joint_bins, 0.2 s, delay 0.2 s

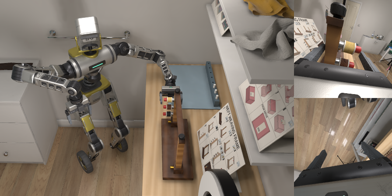R joints -24 129 35 112 -55 81 -140, 376 -275 272, 0 0 -100, 0 100 0, 110. L joints 28 61 -33 104 -49 12 -65, 560 227 227, 78 -63 0, -63 -78 0, 107. Torso joints 386. Base. Camera 1466 -664 1437, -58 45 -68, 62 79 0

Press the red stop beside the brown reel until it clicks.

128 128 128 128 128 128 128 255 120 120 134 123 128 133 118 249 128 128 128 128
